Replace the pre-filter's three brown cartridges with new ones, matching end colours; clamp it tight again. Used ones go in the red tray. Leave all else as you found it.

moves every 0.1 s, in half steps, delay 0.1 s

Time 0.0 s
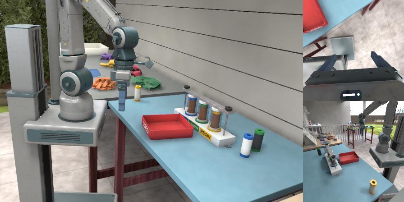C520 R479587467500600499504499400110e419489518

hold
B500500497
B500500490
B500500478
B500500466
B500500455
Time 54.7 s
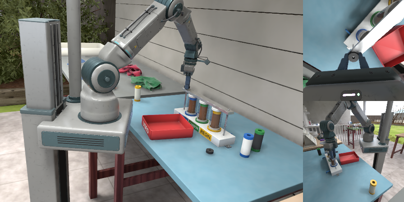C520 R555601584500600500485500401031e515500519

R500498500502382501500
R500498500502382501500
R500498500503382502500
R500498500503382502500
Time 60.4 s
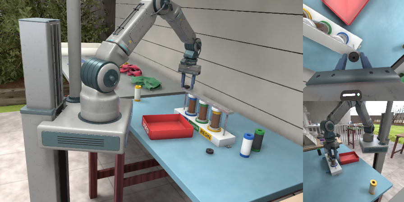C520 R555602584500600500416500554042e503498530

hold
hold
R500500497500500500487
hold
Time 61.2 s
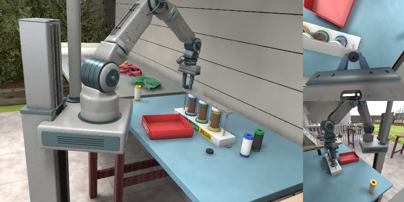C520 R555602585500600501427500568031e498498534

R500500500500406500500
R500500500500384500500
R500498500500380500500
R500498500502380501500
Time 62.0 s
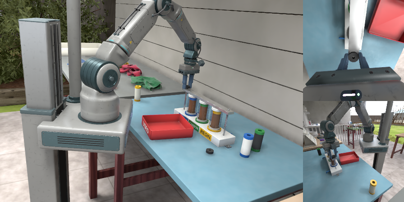C520 R555602584500600500425500434031e504498528

R498498499502380501500
R498498499502380501500
R498498499502380501500
R498498499502380501500
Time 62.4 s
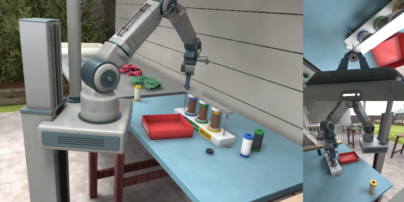C520 R555602584500600500499500400031e509498524

R498498499502380501500
R498498499502380501500
R498498499502380501500e535514472
R498498499502380501500
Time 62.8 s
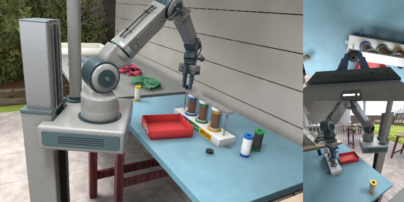C520 R555601585501600500574499432031e514500519

R498498499500380503500
R498498499500380503500
R498498499500380503500
R498498499502380501500
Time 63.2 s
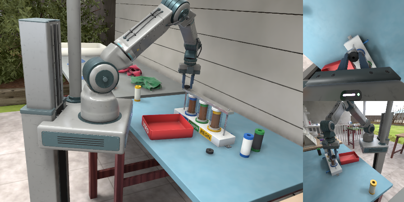C520 R555601584501600500600499509031e521503514

R498498499502380501500
R498498499502380501500
R498498499502380501500
R500498500502378501500
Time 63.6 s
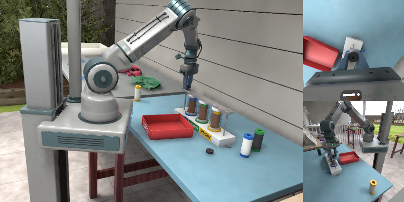C520 R555601584500600500551500586031e527507508

R500498500502378501500e533530478
R500498500502380501500
R500498500502380501500
R499498502502380501500
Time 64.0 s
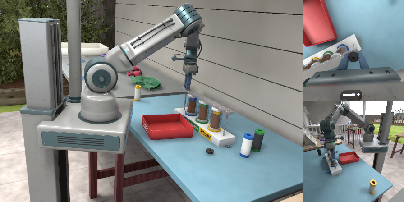C520 R555601584500600500480500598031e532512505

R499498502502390501500e529538480
R499496502502432501500
R500496500502472501511
hold
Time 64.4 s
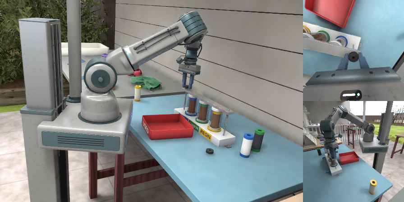C520 R555601584500600500427500568031e537518502

R498498499
R498502499500502500500
hold
hold
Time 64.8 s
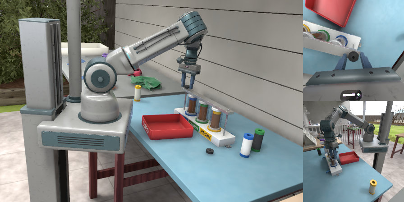C520 R555601584500600500427500568042e537518502

hold
R500500500500546500500
R500500500500594500500
R500500500500618500500e479474514
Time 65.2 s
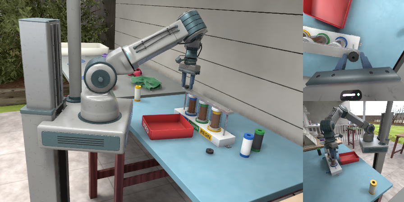C520 R555601584500600500441500581042e536517502

R500500500500620500500
R500500500500620500500
R498498499497620500500
R498498499497620500500e477476520
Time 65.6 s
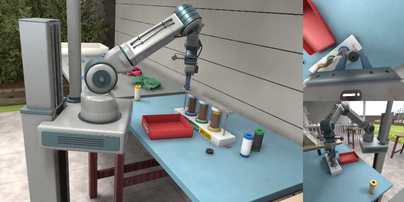C520 R555601585500600501521499598042e532511505

R500500500498620499500
R500500500500620500500
R500500500500620500500
R500500500500620500500
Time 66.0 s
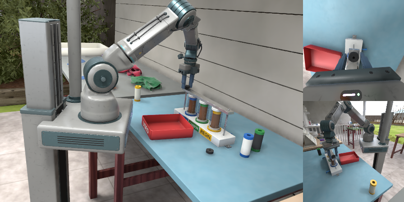C520 R555601585500600500586500550042e526506509

R500500500498620499500
R498498499497620500500e474486520
R500498500498620499500
R501500498500620500500
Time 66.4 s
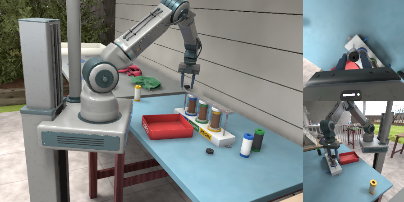C520 R555601584500600500591500460042e519502515

R500500500500620500500
R500500500500620500500
R500500500498620499500
R498498499497620500500
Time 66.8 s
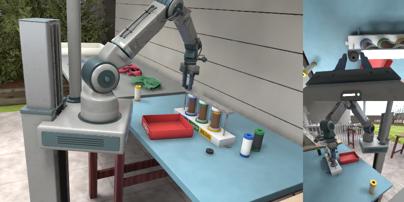C520 R555601585500600500541500409042e515500519

R500500500499620502500
R503500500500620500500
R501500498498620499500e477494520
R498498499498620499500
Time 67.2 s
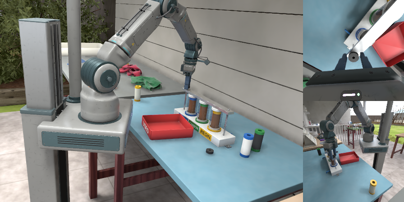C520 R555601585500600500450500413042e508498525

R498500499498620499500
R500500500500620500500
R500500500500620500500
R501500498500620500500
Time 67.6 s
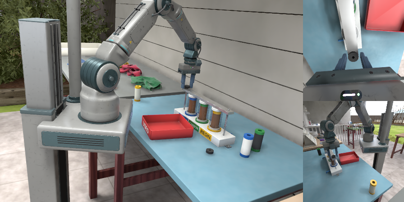C520 R555601585500600500405500469042e504498528

R500500500498620499500
R500500500497620500500
R500500500497612500500e469508532
R501500498500574500500
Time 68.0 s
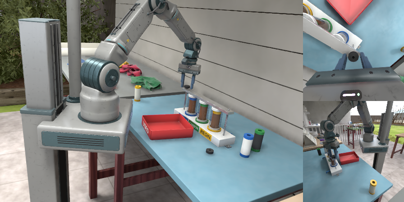C520 R555601585500600500413500550042e498498533

hold
R501500498500506500500
R500500500500500500487
hold
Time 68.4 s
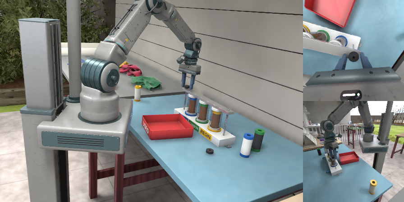C520 R555601584500600500427500568042e496499536

hold
R498498499500500500496
R498498499500492500500e493500505
R498498499500454500500e493502505
R498498499500410500500
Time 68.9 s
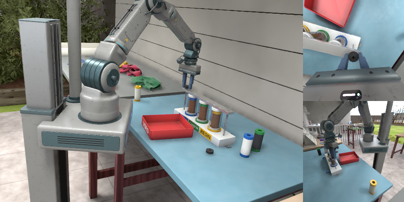C520 R555601585500600500426500567031e495499536

R498498499500384500500
R498498499502380501500
R498498499502380501500
R498498499502380501500
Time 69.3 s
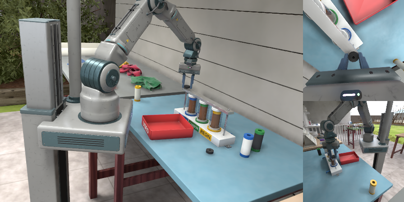C520 R555601585500600500400500503031e498498534

R498498499502378501500
R498498499502380501500
R500498500502380501500
R500498500502380501500
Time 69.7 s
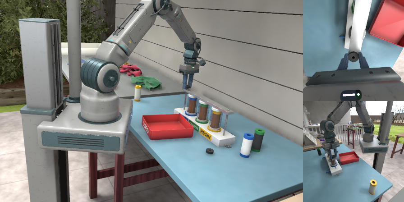C520 R555601585500600500431500428031e503498529

R500498500502380501500
R500498500502380501500
R500498500502380501500
R500498500502380501500
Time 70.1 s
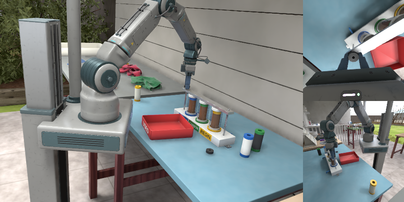C520 R555601584500600500518500402031e510498523

R500498500502380501500
R500498500502380501500
R500498500502380501500
R500498500502380501500
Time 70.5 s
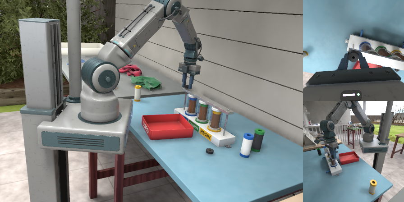C520 R555601584500600500579499439031e514500520

R500498500502378501500
R499498502502378501500
R499498502502380501500
R499498502500380503500e535520472
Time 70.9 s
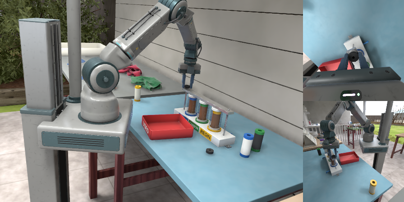C520 R555601584501600500598499518031e519502515

R499498502500380503500
R497498500500380503500
R497498500502380501500
R497498500502380501500
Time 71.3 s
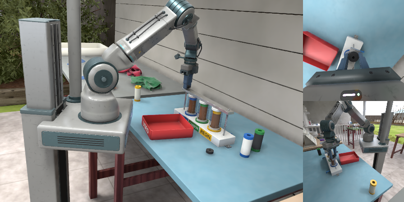C520 R555601584501600500553500585031e525506510

R497498500500380503500
R497498500500380503500
R497498500502380501500
R498496499502386501500e533536475
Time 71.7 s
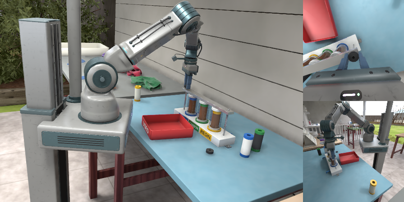C520 R555601584500600500462500593031e532512505

R498496499502426501500
R498496499502470501511
hold
hold
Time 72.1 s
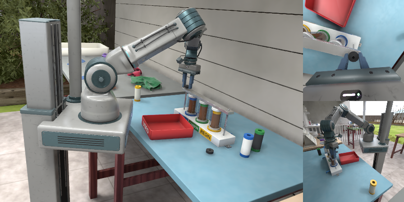C520 R555601584501600500427500568031e535515503

hold
R500502500
hold
hold
R500500500500546500500
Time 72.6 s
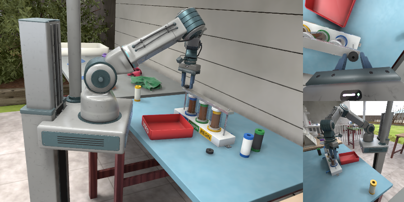C520 R555601584500600500427500568042e535515503

R500500500500592500500
R500500500500618500500
R498500499499620502500
R500500500499620502500e478478518
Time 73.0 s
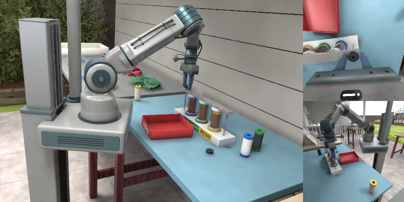C520 R555601585500600501479499598042e530510506

R500498500498620499500
R500500500498620499500
R498500499498620499500
R500500500500620500500
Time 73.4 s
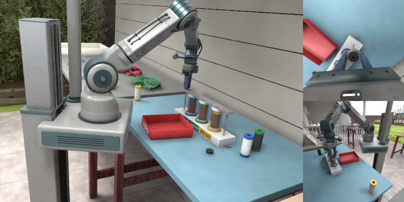C520 R555601585500600500550500587042e527506509

R500498500500620500500
R500498500499620502500
R500500500497620500500e477488520
R501500498498620499500
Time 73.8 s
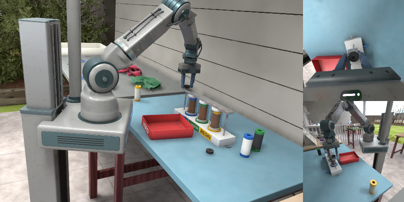C520 R555601585500600500598500521042e521502514

R500500497498620499500
R498498499500620500500
R499500502500620500500
R500500500500620500500
